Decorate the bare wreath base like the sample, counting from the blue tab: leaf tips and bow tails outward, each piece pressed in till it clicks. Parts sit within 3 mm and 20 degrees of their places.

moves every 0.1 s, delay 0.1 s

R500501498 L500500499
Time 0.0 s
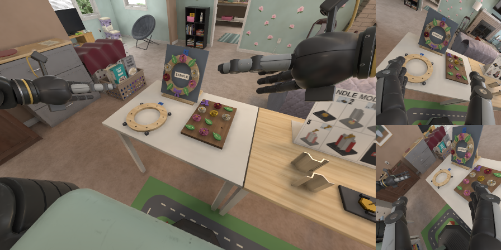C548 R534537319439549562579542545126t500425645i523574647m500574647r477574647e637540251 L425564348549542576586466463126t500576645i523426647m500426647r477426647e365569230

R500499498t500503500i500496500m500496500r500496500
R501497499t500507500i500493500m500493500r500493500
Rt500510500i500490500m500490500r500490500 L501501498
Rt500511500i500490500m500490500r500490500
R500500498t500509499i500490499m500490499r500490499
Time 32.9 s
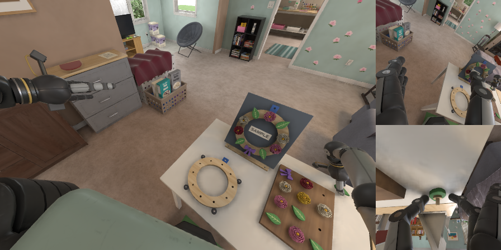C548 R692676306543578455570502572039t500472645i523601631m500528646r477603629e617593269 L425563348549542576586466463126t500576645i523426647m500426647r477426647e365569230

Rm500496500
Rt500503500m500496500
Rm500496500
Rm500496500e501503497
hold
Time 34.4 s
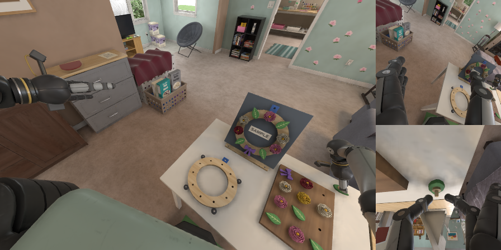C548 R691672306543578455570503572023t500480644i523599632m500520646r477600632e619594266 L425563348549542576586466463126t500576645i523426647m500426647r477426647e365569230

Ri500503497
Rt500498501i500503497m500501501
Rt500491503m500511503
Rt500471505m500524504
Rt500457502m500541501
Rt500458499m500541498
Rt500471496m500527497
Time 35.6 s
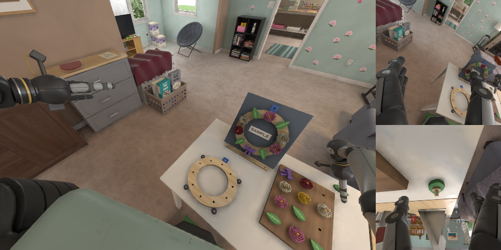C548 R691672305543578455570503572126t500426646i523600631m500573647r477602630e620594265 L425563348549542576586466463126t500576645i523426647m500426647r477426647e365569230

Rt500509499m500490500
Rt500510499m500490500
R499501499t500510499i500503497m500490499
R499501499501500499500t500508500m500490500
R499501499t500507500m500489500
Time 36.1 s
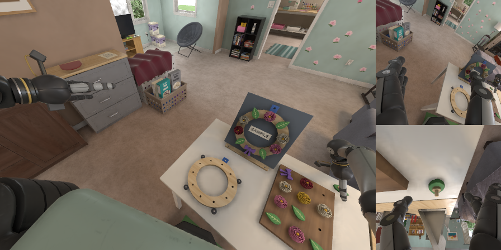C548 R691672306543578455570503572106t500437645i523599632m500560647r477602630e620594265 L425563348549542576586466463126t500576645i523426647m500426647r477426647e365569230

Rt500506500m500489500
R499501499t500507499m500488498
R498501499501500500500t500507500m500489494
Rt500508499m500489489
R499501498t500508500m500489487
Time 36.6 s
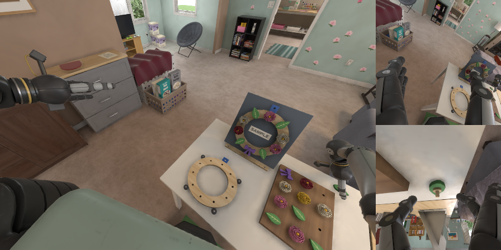C548 R691672306544579456570501572079t500446645i523599632m500543645r477602630e620596264 L425563348549542576586466463126t500576645i523426647m500426647r477426647e365569230

R499501499t500509496m500496493
R499501499501500499500t500509493m500496494
Rt500509490m500497497
Rt500510488
Rt500506492m500499499
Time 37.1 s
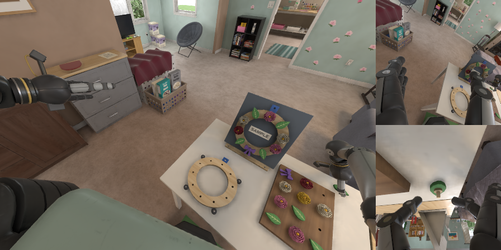C548 R690672305544579457570500572055t500459639i523599632m500532631r477602630e621597262 L425563348549542576586466463126t500576645i523426647m500426647r477426647e365569230

hold
Rt500501497
Rt500502498
Rt500500502m500497499
Rt500498503m500500501
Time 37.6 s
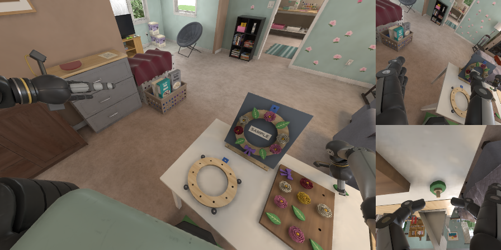C548 R690672305544579457570500572046t500466629i523599632m500530631r477602630e621597262 L425563348549542576586466463126t500576645i523426647m500426647r477426647e365569230

Rt500500501m500500501
Rt500502498i500503498m500501500
hold
Ri500504497
Ri500502498
hold
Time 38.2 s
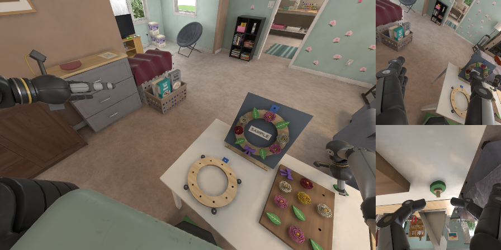C548 R690672305544579457570500572045t500468629i523602629m500530630r477602630e621597262 L425563348549542576586466463126t500576645i523426647m500426647r477426647e365569230

Ri500501499
R500501499501500501500
R501503498502500503500
R502506497504500505500
R502508497505500506500
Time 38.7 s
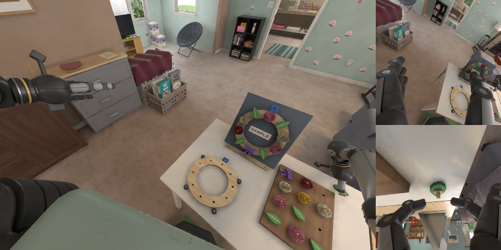C548 R691673305542581459570501572045t500468629i523601630m500530630r477602630e621597262 L425563348549542576586466463126t500576645i523426647m500426647r477426647e365569230

R502509497504500505500
R502509497503500504500
R501509498503500503500
R500509499502500502500
R500508499
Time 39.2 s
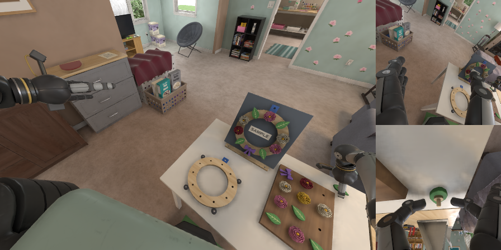C548 R691678304535586464570502572045t500468629i523601630m500530630r477602630e622596261 L425563348549542576586466463126t500576645i523426647m500426647r477426647e365569230

R500505499
R500503499
hold
R500502499m500501501
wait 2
Rt500504500i500501499m500498501
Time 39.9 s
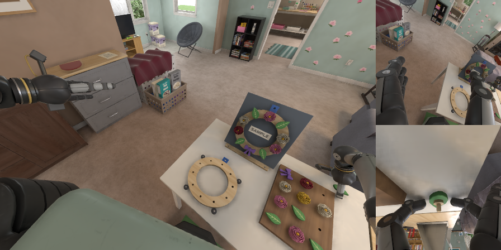C548 R692680304535587464570501572044t500468629i523601630m500530630r477602630e621596262 L425563348549542576586466463126t500576645i523426647m500426647r477426647e365569230

Rt500507500m500496501
hold
Rm500495500
Rt500503500m500495500
hold
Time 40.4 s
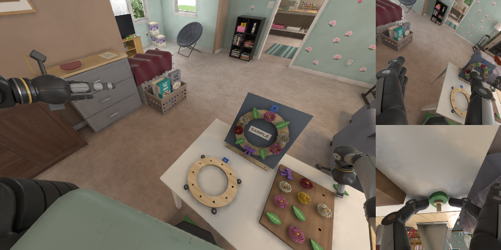C548 R692680304535587464570501572034t500474629i523601631m500526630r477602630e621596262 L425563348549542576586466463126t500576645i523426647m500426647r477426647e365569230

Rt500502500m500496501
Rt500499500m500499500
Rt500501499i500499501m500496499r500497502
Ri500495504m500496498r500494505
Rt500503499i500494505m500495499r500494505
Ri500494505m500495499r500494505
Ri500494504r500494505
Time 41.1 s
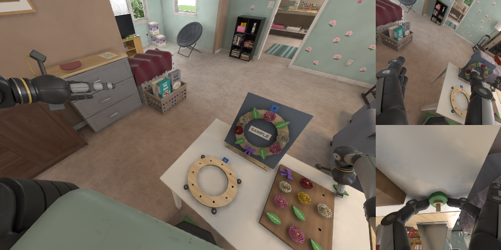C548 R691680304535587464569502572030t500475628i523597634m500523630r477598633e621596262 L425563348549542576586466463126t500576645i523426647m500426647r477426647e365569230

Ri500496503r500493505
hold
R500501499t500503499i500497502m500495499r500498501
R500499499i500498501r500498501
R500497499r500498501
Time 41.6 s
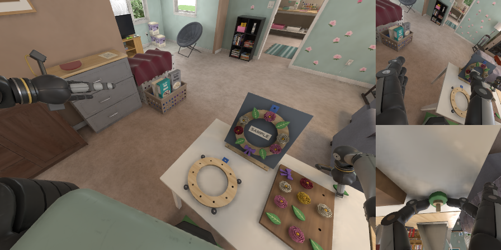C548 R691680304535587464569502572030t500475629i523591638m500522630r477589639e621596262 L425563348549542576586466463126t500576645i523426647m500426647r477426647e365569230

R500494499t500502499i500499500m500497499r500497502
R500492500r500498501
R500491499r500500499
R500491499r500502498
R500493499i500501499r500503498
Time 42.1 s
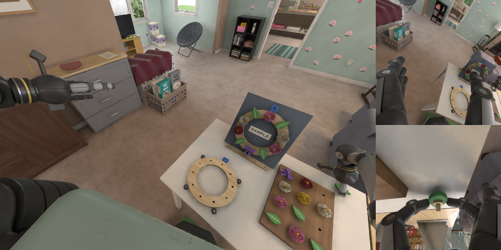C548 R691676304535587464569502572030t500475629i523588640m500522630r477586641e622596261 L425563348549542576586466463126t500576645i523426647m500426647r477426647e365569230

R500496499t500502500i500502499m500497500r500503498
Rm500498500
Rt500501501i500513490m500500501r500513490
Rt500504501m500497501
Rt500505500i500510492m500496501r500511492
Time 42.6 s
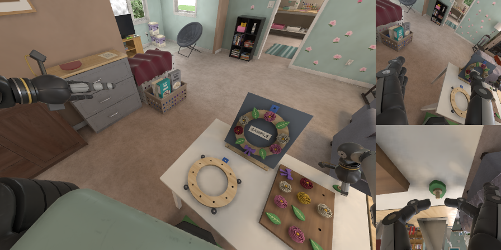C548 R691674304535587464569502572024t500477629i523592637m500519630r477592637e623596260 L425563348549542576586466463126t500576645i523426647m500426647r477426647e365569230

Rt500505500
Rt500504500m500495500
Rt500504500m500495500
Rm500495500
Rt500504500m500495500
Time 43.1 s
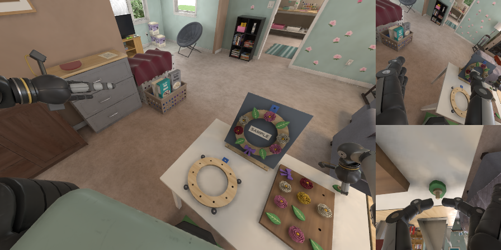C548 R691674304535587464569502572013t500482629i523602629m500513631r477603629e623595260 L425563348549542576586466463126t500576645i523426647m500426647r477426647e365569230

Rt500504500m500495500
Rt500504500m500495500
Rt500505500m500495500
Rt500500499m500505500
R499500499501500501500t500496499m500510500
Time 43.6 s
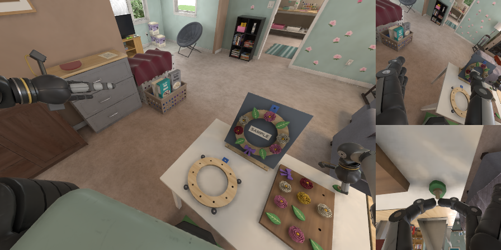C548 R691674304535587464569502572002t500487630i523602629m500507631r477603629e623595260 L425563348549542576586466463126t500576645i523426647m500426647r477426647e365569230

R499500499502499502500t500491500m500513500
R500500499505498505500t500489500m500513500
R500500499508497508500t500488501m500512500
R500500499510496510500t500487501m500512500
R500501499510495511500t500490500m500509500
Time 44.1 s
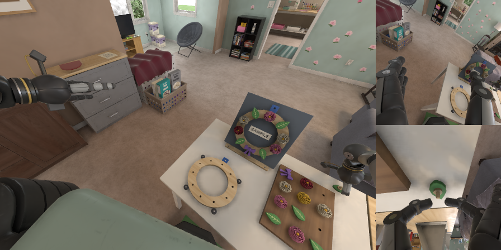C548 R691674304530591471567502574025t500478629i523602629m500521631r477603629e625596257 L425563348549542576586466463126t500576645i523426647m500426647r477426647e365569230

R500501499510495512500
R500501499510495512500
R501500499510496512500
R500500499509496512500
R500500500507496510500
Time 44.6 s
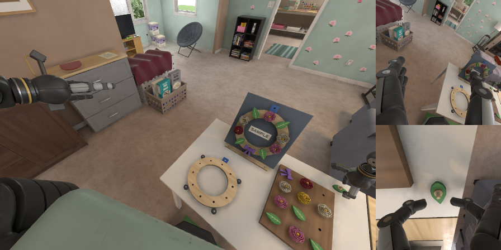C548 R691674305511599490560501580044t500469629i523602629m500530631r477603629e629591254 L425563348549542576586466463126t500576645i523426647m500426647r477426647e365569230

R500501499505497507500
R500501499503499503500e502498498
R500501499502500501500
hold
R500500499500500500500
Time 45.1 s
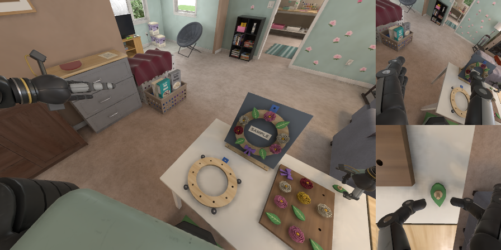C548 R691674305499600499556501583044t500468629i523602629m500530631r477603629e631586255 L425563348549542576586466463126t500576645i523426647m500426647r477426647e365569230

hold
hold
R499504499e498506499
R499508499e497509498
R499510500e497507499
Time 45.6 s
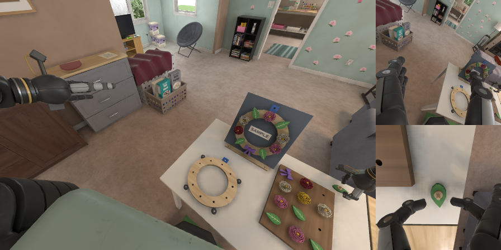C548 R691675305499600499556501583044t500468629i523602629m500530631r477603629e631587254 L425563348549542576586466463126t500576645i523426647m500426647r477426647e365569230

R499510500500500499500e497506500
R499509500e497507500
R500508500e497506500
R500507500e497505500
R500504499e498504500
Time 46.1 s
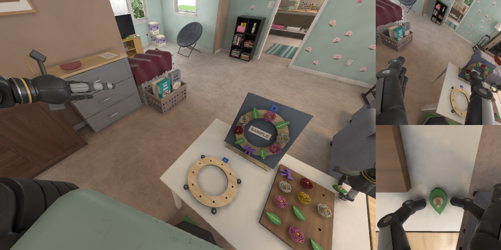C548 R690680305500600499556501583044t500468629i523602629m500530631r477603629e629592254 L425563348549542576586466463126t500576645i523426647m500426647r477426647e365569230

R499503499e499503500
hold
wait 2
Rt500506500m500497501
Rt500507500m500495501
hold
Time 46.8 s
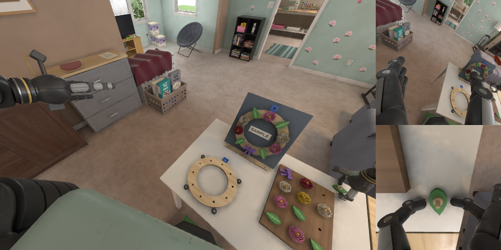C548 R691680306500600499556501583043t500469629i523602629m500529630r477603629e628593254 L425563348549542576586466463126t500576645i523426647m500426647r477426647e365569230

Rt500504500m500495500
R499503498m500495500
Rt500502500
Rt500498500m500499500
Rt500499499i500497503m500497499r500498502
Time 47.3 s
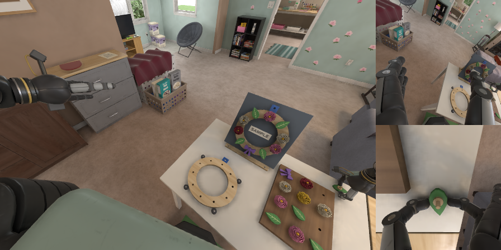C548 R691680306500600499556501583030t500475629i523602629m500523630r477603629e628593254 L425563348549542576586466463126t500576645i523426647m500426647r477426647e365569230

Rt500500499i500494505m500496499r500494505
Rt500503499i500494505m500495499r500492506
Ri500494505r500493506
Ri500494505r500494505
Ri500493505r500493505
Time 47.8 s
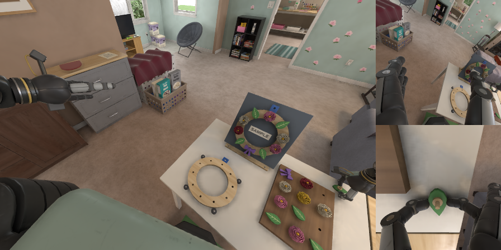C548 R690680305500600499556501583030t500475628i523596635m500522629r477596635e628593254 L425563348549542576586466463126t500576645i523426647m500426647r477426647e365569230

R500502499r500496503
hold
Ri500497502m500496499r500499501
Rt500502500i500497502m500497500r500501499
R500501499i500498501r500502498
R499498499500499500500t500501500i500501499m500498500r500504497
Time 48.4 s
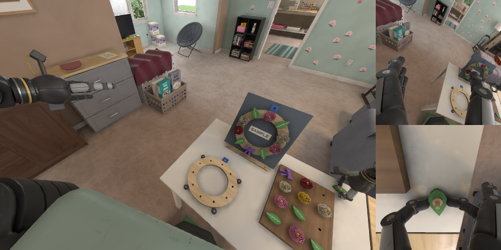C548 R691680305500600499556501583029t500475628i523588640m500522629r477591639e628593254 L425563348549542576586466463126t500576645i523426647m500426647r477426647e365569230

R498494498500498500500r500506496
R494490497500493500500i500504497r500507495
R488487495500485500500t500501500i500504497
R481489492500476500500i500505497m500498500r500504497
R476494489500469501500i500504497
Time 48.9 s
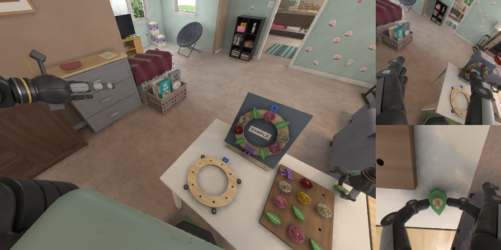C548 R688676304501600499546501589030t500474629i523590638m500522630r477595635e628595251 L425563348549542576586466463126t500576645i523426647m500426647r477426647e365568230

R477499489500470501500i500503498r500502498
R483501493500479501500t500501500
R488501496500485501500i500502499r500502499
R490500499500487501500e492509503
R491500497500489501500i500501499e483519506
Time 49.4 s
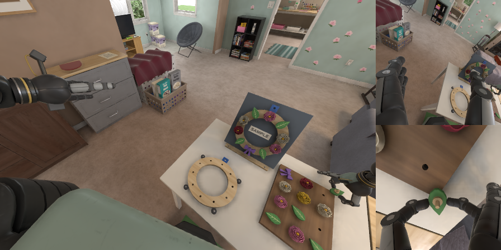C548 R678675301501600500503500600030t500474629i523596635m500522631r477596635e627602246 L425563348549542576586466463126t500576645i523426647m500426647r477426647e365569230

R492504495499492501500i500501499r500501499e484518505
R495505495499494500500r500499501e491510503
R498503498e496505502
Re497502502
Rr500501499
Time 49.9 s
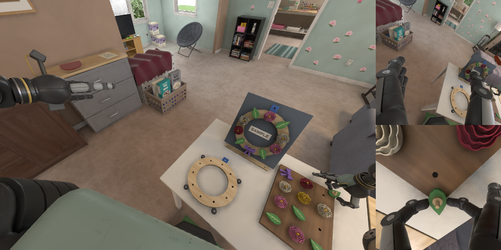C548 R675675299500600499489501599030t500474629i523597634m500522631r477598633e621609247 L425563348549542576586466463126t500576645i523426647m500426647r477426647e365569230

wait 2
R500501499r500499500
Rt500501500m500499500r500499501
Rt500499500m500500501
Rm500501500
hold
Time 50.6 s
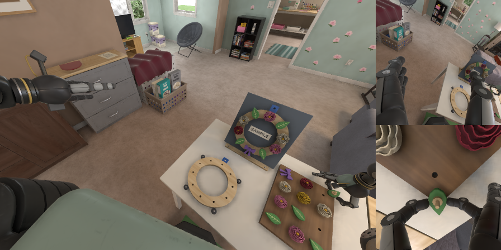C548 R675676299500600499489501599031t500474629i523597634m500523631r477598633e620610247 L425563348549542576586466463126t500576645i523426647m500426647r477426647e365569230

Rt500498500m500502499
Rt500498500m500502500
Rt500494500m500506500r500501499
Rt500496500i500503498m500506500r500503497
Ri500504496r500504496
Ri500504497
Ri500503497r500503498
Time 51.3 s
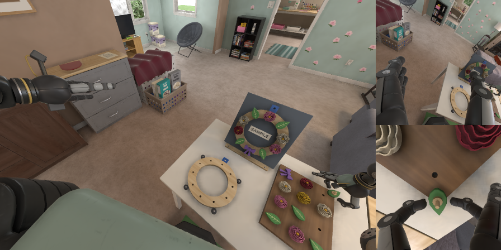C548 R675676299500600499489501599043t500469629i523600632m500530631r477600631e620610247 L425563348549542576586466463126t500576645i523426647m500426647r477426647e365569230

hold
Rr500501499
hold
R500500500e496503503
R500498500500500499500
R499495500501500494500e486514503
R498492499502500487500e475527498
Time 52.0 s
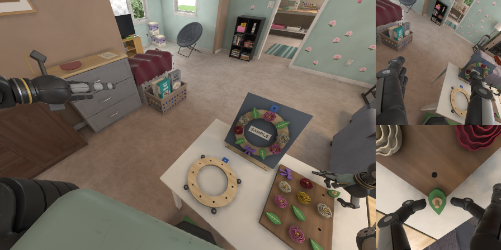C548 R675675299501600499489501599044t500468629i523602629m500530631r477602629e619611248 L425563348549542576586466463126t500576645i523426647m500426647r477426647e365569230

R498490498502500483500e471532488
R498488497502500480500e475531475
R498489498502500479500e486525461
R498492498502500479500
R498495499503499483500
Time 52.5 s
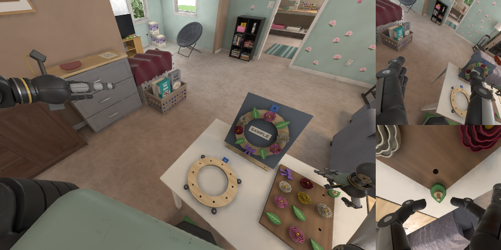C548 R675669299532595502490501599044t500468629i523602629m500530631r477602629e607626237 L425563348549542576586466463126t500576645i523426647m500426647r477426647e365568230

R498499499502499488500
R499501499501499494500
R499502500
hold
hold
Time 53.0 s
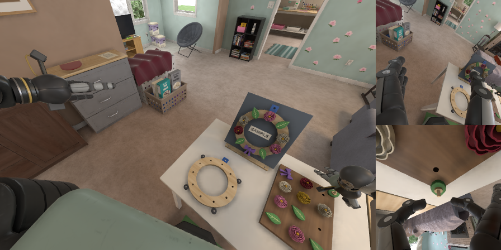C548 R675667299550587505489500599044t500468629i523602629m500530631r477602629e612626222 L425563348549542576586466463126t500576645i523426647m500426647r477426647e365568231

hold
hold
hold
R501501498
hold
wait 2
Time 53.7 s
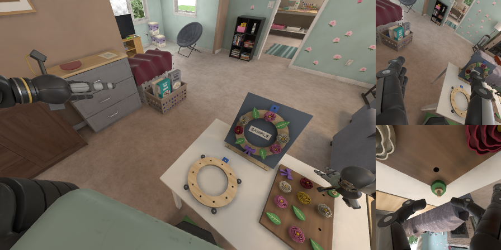C548 R675667299549587505488500599044t500468629i523602629m500530631r477602629e612626221 L425563348549542576586466463126t500576645i523426647m500426647r477426647e365568231

Rt500498503m500502503
Rt500490510m500512511
Rt500472517m500528516
Rt500465514m500535512
Rt500468507m500530505
Rt500482501m500518500
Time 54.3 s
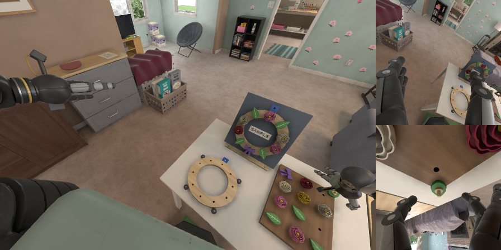C548 R675667299549587505488500599105t500440646i523602629m500562647r477602629e612626221 L425563348549542576586466463126t500576645i523426647m500426647r477426647e365568231

Rt500489498
Rm500502500
Rt500498499
Rt500503499m500496500
Rt500507500m500492500
Rt500509500m500490500
Rt500510500m500490500
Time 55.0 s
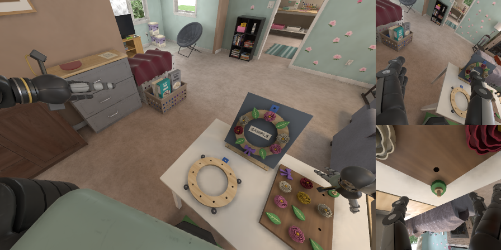C548 R675667299549587505488500599123t500429645i523602629m500570647r477602629e612626221 L425563348549542576586466463126t500576645i523426647m500426647r477426647e365568231

Rt500509500m500490500
Rt500508500m500489500
Rt500506500m500489500
Rt500506500m500489500
Rt500506499m500489499
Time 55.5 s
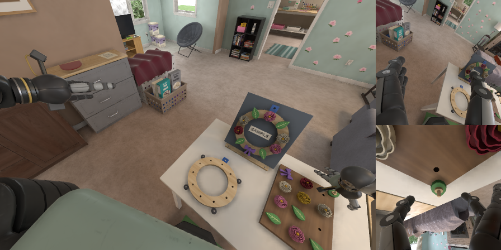C548 R675667299549587505488500599095t500441646i523602629m500554647r477602629e612626221 L425563348549542576586466463126t500576645i523426647m500426647r477426647e365568231

Rt500507499m500489499
Rt500508499m500489500
Rt500509500m500489501
Rt500509500m500489500
Rt500509500m500495500
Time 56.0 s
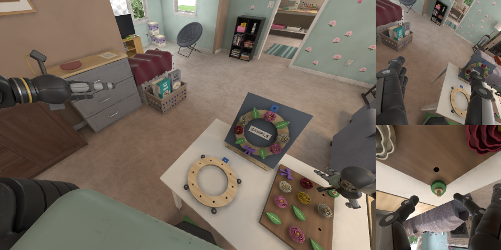C548 R675667299549587505488500599069t500450645i523602629m500538647r477602629e612626221 L425563348549542576586466463126t500576645i523426647m500426647r477426647e365568231

Rt500509500m500495500
Rt500509500
Rt500510500
Rt500504500m500493499r500500501
Rt500514497i500496503m500478493r500497503
